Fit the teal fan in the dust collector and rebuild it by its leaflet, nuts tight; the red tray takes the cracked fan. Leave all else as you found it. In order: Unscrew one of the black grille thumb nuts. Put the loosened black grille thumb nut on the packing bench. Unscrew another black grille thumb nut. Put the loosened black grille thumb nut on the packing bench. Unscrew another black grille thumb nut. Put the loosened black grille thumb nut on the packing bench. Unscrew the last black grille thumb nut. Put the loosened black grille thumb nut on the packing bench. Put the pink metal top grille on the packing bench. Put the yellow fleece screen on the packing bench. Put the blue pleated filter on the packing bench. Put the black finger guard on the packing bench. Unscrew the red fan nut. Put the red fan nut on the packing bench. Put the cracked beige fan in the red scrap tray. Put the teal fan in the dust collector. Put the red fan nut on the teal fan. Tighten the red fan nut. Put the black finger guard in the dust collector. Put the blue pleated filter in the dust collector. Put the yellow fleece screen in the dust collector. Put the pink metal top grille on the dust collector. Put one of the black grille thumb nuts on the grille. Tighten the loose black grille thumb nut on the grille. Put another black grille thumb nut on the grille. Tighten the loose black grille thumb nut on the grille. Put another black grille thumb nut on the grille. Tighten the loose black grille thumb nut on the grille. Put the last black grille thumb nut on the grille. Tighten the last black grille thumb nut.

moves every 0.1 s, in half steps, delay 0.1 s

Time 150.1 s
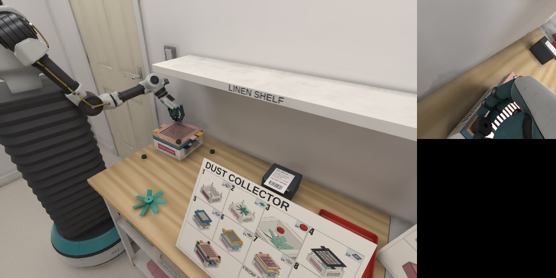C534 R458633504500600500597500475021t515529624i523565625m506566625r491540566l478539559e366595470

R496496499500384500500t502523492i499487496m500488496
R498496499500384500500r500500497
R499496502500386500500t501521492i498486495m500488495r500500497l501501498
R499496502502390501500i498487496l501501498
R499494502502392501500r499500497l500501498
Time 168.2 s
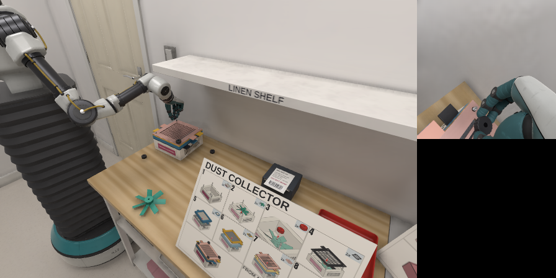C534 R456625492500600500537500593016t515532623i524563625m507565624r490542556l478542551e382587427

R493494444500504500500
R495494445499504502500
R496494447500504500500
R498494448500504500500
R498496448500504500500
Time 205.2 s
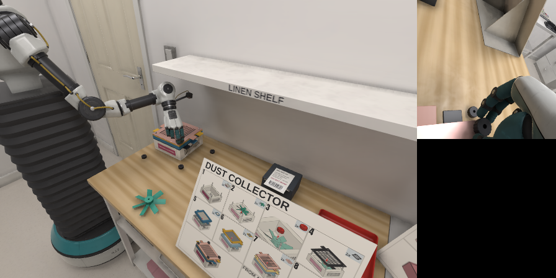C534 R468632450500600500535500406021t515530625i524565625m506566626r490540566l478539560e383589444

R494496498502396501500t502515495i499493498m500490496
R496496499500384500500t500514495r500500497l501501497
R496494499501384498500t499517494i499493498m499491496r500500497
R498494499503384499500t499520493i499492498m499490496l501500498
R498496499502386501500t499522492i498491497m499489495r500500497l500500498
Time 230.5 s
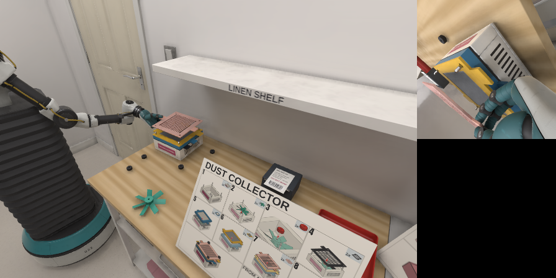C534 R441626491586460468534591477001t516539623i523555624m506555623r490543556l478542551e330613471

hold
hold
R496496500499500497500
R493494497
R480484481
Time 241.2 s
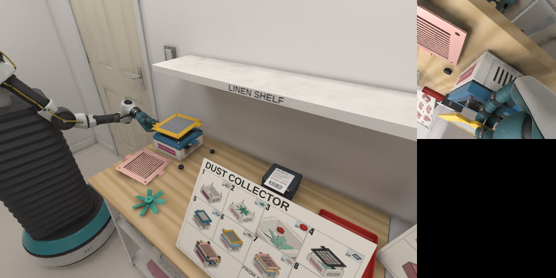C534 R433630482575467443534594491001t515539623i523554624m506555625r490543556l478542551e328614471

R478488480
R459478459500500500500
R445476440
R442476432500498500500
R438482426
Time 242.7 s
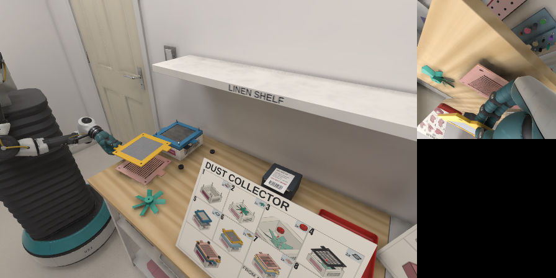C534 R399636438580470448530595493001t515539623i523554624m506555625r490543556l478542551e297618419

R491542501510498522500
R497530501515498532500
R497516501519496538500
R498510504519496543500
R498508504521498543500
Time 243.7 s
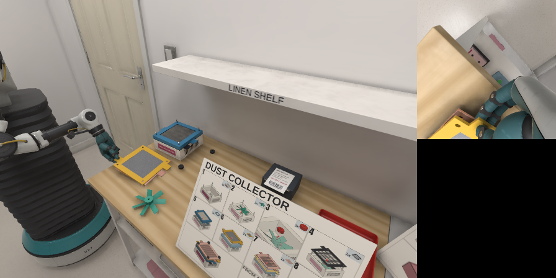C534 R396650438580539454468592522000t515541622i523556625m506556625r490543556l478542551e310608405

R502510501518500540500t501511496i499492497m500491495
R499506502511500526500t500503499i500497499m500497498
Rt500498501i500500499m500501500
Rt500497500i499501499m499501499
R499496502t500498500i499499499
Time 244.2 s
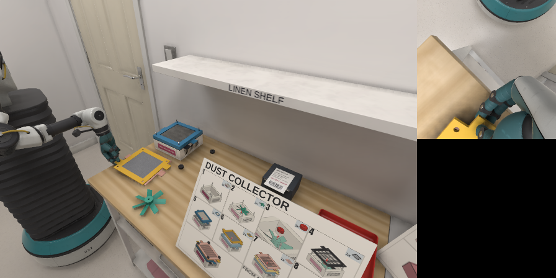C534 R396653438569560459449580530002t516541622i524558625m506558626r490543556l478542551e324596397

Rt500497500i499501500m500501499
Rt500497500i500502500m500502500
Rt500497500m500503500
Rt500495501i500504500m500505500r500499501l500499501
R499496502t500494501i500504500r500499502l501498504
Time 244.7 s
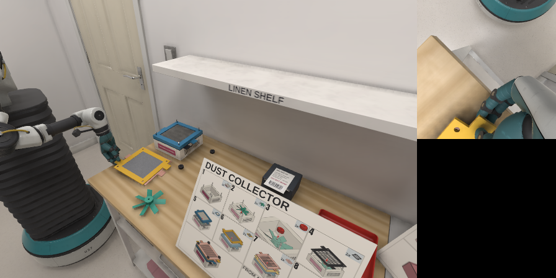C534 R396653438569560459448580530009t515537622i523561625m506561625r490543556l478542551e325595397

Rt500494501r500498506l500499503
Rt500496501i501502500r500499504l501498505
Rt500497501r500497504l500500503
Rr500498504l500500503
Rl500500502
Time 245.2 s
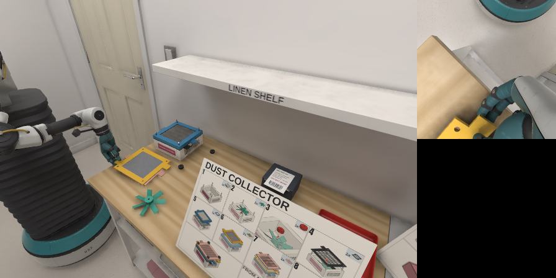C534 R396653438569560459448580530020t515530624i524565625m506564625r490540562l478540556e325595397

hold
Rr500501502l501499502
hold
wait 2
R501498503
hold
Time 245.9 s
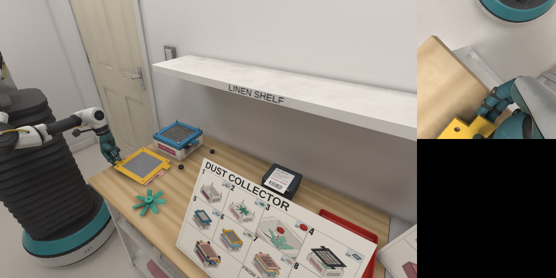C534 R396653438569560459448580530020t515529624i524565625m506564625r490540566l479539559e325595397

hold
hold
R481496514
R463492526
R455486535
R461478540499500497500i500501500
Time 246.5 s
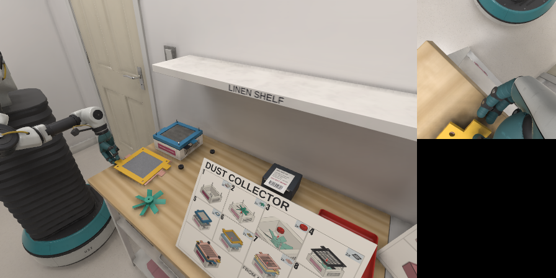C534 R394653440569560459448580530020t515529624i524565625m506564625r490540566l479539559e322598398

R491468557497500492500i500500501
R525460575493498486500i500501500
R549454590488496482500t500505499i499498500m500497499
R557452596485496479500t500500501i500499500m501500500
R567454600484494476500t500506499i500496499m500497499
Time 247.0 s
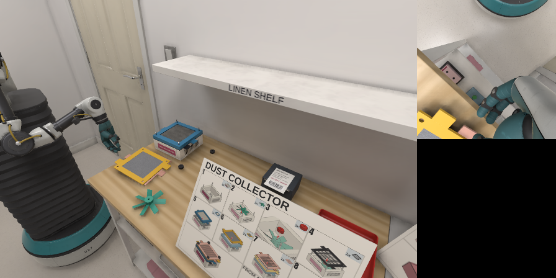C534 R393644456574552458455585526020t515530624i524565625m506564625r490540566l479539559e314616423

R573458596483494473500t500498500i500501500m500501500
R579466590480492470500t500499500i500499500m500500501
R586476584479492467500t500499501i500502501m500501501
R589492578477492462500t500506499i500498500m500498500
R589506572476490459500t500501500i501500500m500499500
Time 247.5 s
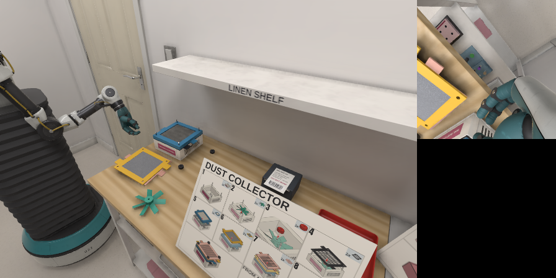C534 R413635479586527456475596510018t515530624i524564625m506564626r490540566l479539559e318620461

R576526558478488460500i500498500m500499500
R558536544481488464500
R537540531484490471500
R523536523487492479500
R509522510
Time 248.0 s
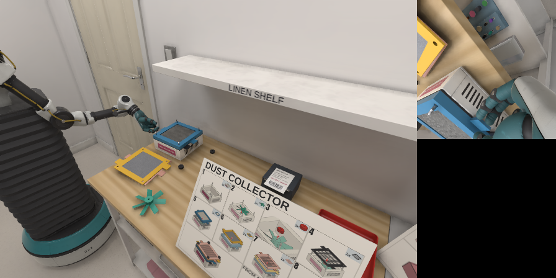C534 R431639494591491460506599491015t515532624i524562625m506562625r490540566l479539559e324615474

R501508503
R498498499501498498500
hold
hold
R512500492498500495500
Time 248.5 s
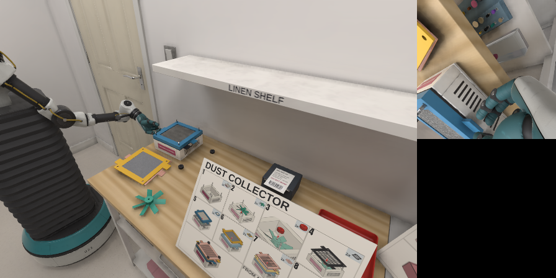C534 R432642495592485463511599488015t515532624i524562625m506562625r490540566l479539559e325614475

R524502484496498490500
R529502484495498487500
R523502486496498488500
R519500491496498488500
R516498492496500490500
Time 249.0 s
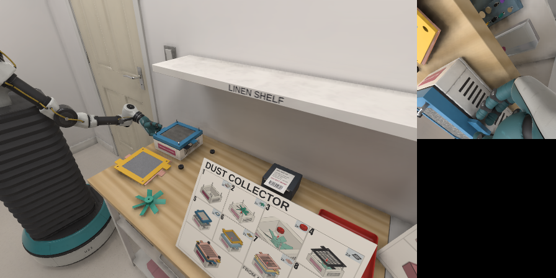C534 R438643492590477464519597486015t515532624i524562625m506562625r490540566l479539559e329612474

R510498496
R503496497499500497500
hold
Rt500501500
Rt501506499i500499500m500497499
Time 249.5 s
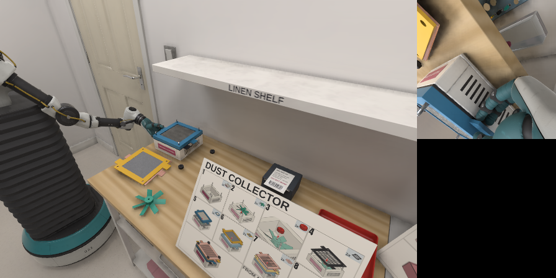C534 R440644492589472465524596484014t515532624i523559625m506562625r490540566l479539559e332611474

Rt501514496i499495499m500493497r500501498l500500498
Rt502522492i499491497m500489495r500500497
Rt502520492i499492497m499490496l501500497
R498496499i499491497r500500497
Rr500500497l501501498
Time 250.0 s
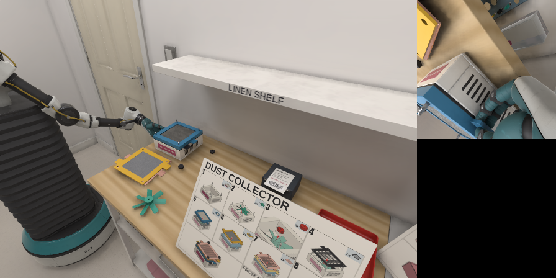C534 R440643491589472465524596484002t515539623i523556624m506556623r490540563l479539557e332611474

Rt502518493l500500498
Rt502519492i498490496m500493497r500500497l500500498
Rl500500498
hold
Rr499501498l500501498
hold
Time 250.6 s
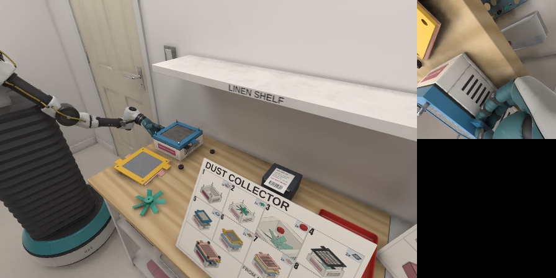C534 R440643491589472465524596484002t515539623i523556624m506555623r491540559l479540554e332611474

hold
R499488497493500491500r500501499l500501499
R501478498486498481500
R501468498489498485500
R500460500t502520492r500501499
R498454499499500497500
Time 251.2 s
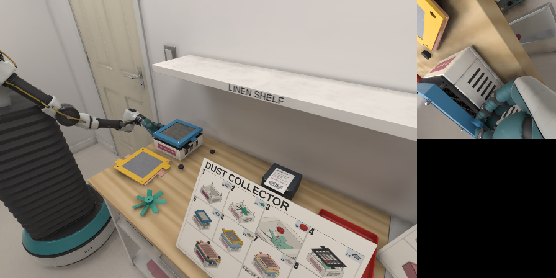C534 R440640491587463467531593479002t515538623i523556624m506555623r490541557l478542552e332611474

R498454499
R498458499
R498462499
R498474499
hold
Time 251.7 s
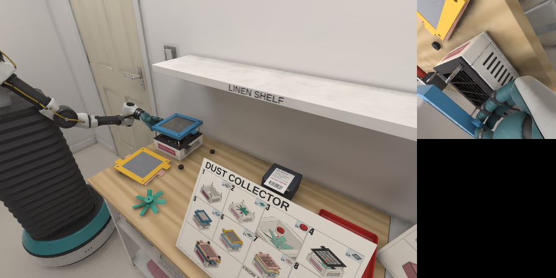C534 R441631491587463467532592479002t516538623i523556624m506556623r490542556l478542551e330612472

hold
R497494501
hold
hold
hold
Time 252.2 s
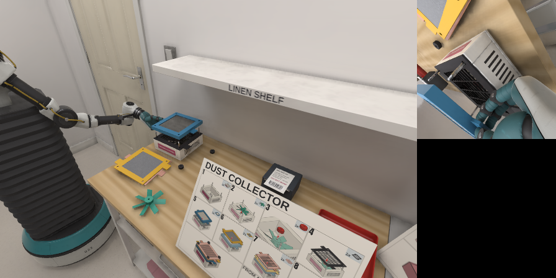C534 R441630491587463467532592479002t516538623i523556624m506556623r490542556l478542551e330612472

R496494498
hold
R496494498
R496494498
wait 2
R476484485
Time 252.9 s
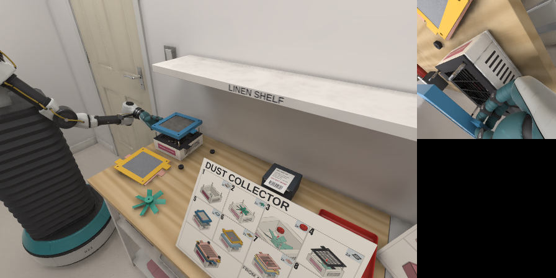C534 R440630491587463467532592479002t516538623i523556624m506556623r490542556l478542551e330613471

R454472470500498500500
R439466455
R433464448
R432470441499498497500
R432476439498496499500
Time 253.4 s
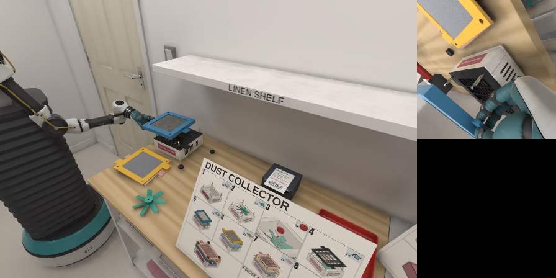C534 R430625483588464468531593479002t516539623i523556624m506556623r490542556l478542551e319619461

R436482434500496500500
R437486432
R439496429501498498500t500520492r500501499
R441504430499496497500
R443514428498496499500
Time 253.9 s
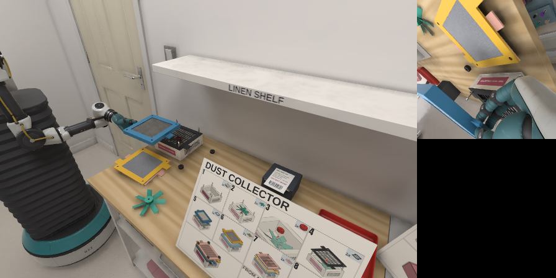C534 R414622466589465471531593481002t515539623i523556624m506556623r490542556l478542551e305622440

R446522432500496500500
R450538442502494501500
R455548457500494500500
R467552486500494500500
R480548511500494500500
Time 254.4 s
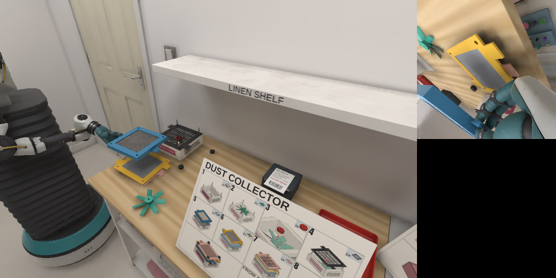C534 R400630450591466476531594483002t515539623i523556624m506556624r490543556l478542551e293617418

R490548518
R496546509501500503500
R498534504506502518500
R497520501510502532500
R496510505515502541500
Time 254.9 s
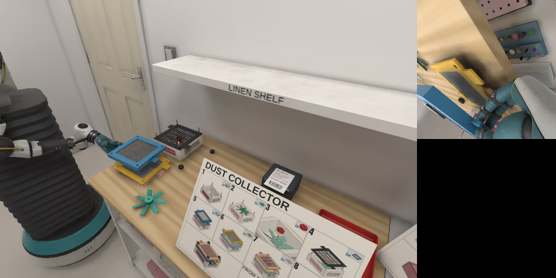C534 R397643451593471477526595486002t515539623i523556624m506556624r490543556l478542551e289618421

R496510505516502544500
R496508505516502544500
R496508505516502544500
R498508504516502544500
R500510504515502543500
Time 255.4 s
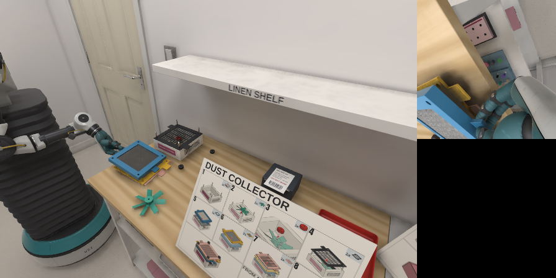C534 R397647452596511474489599500001t514540623i523557624m506556624r490543556l478542551e294618419

R501510503515502543500t502516493i499488496m500491496
R499508502514502538500
R500504500509502525500t502513495i498488495
Rt501509496i498491496m500492496
R499498502501500503500t500503499i499497499m500497499
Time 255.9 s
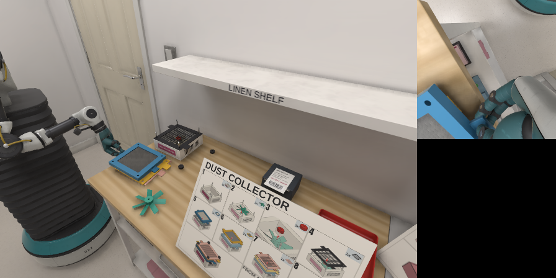C534 R396651452587543477459590511000t515542622i524558625m506558625r490543556l478542551e309612412

Rt500499500i500501500m500501500
R499496502t500497500i500503500m499503500
Rt500497500i500503500m499503499
hold
Rt500495501i500504500m500504500r500500501l500500501
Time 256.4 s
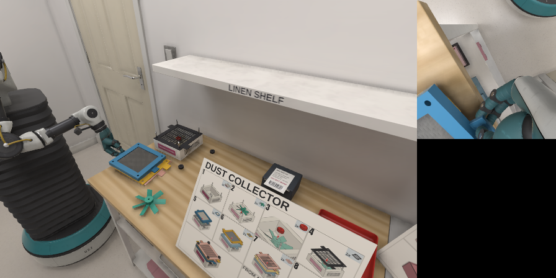C534 R396651452586545477456589512006t515539622i524560625m506560625r490543556l478542551e310612411

Rt500493501r500498504
Rt500493502r500497505l501498505
Rt500494501r500498506l500499503
Rm500501500l501497504
Rl501498503
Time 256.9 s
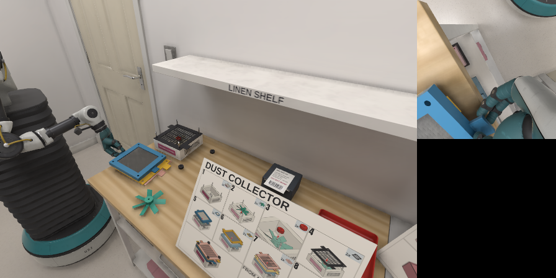C534 R396651452586545477456589512017t515532624i524564625m506564625r490540560l479540554e310612411

Rr500500502
Rr500500502l500500502
Rr500500502
Rr500500502
Rl500501501
hold
R501498503
hold
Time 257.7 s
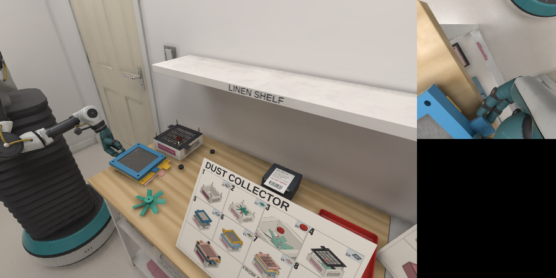C534 R396651452586545477457589512020t515530624i524564625m506565625r490540566l479539559e310612411

hold
R498498504
hold
hold
R480496507
R460494513
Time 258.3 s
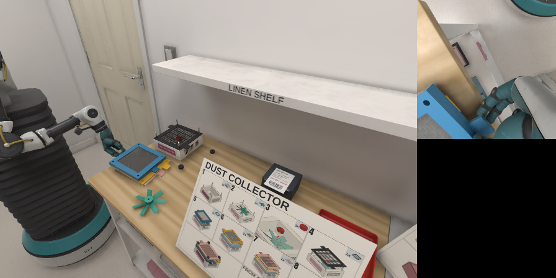C534 R396651452586545477456589512020t515530624i524564625m506565625r490540566l479539559e310612412

R448488520500502500500
R456480527503506499500
R491470546509518493500
R531462565515528489500
R559452581519534486500
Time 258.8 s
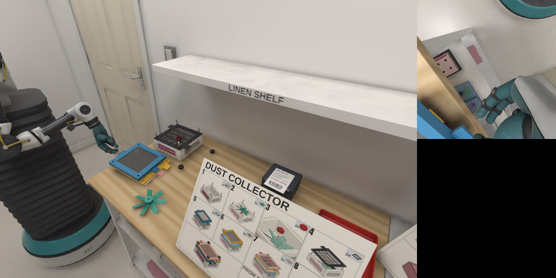C534 R388648458586544474459590517020t515530624i524564625m506565625r490540566l479539559e301618420

R566444586518532488500
R563440587516530487500
R557442582515528489500
R548448572515524489500
R537454561513522490500
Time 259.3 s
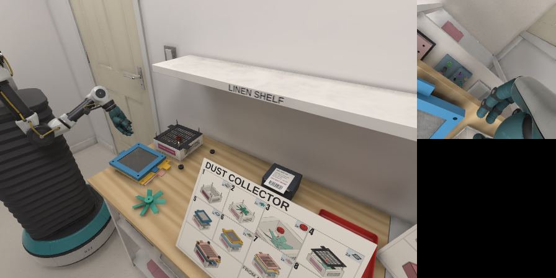C534 R403635478580541457476589540020t515530624i524564625m506565625r490540566l479539559e314622452

R526466548510518491500
R519474536509516493500
R509486521
hold
hold
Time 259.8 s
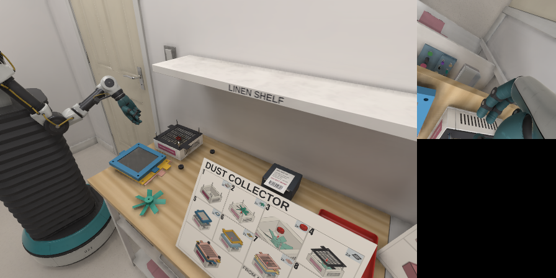C534 R410627489576540448489586550020t515530624i524564625m506565625r490540566l479539559e320618467

hold
hold
hold
R496496498
hold
hold
